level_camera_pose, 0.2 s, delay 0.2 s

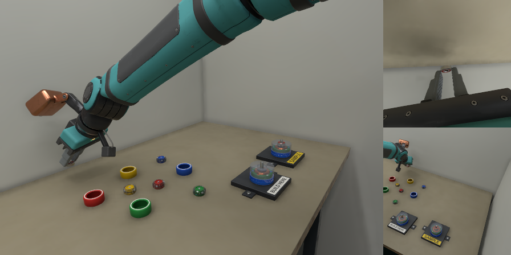R -337 243 571, -64 73 22, -32 0 -95, 20. Base. Camera 300, -1 28 96, 100 4 0
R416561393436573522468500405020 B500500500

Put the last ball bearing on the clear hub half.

R438550390439573530456500410013
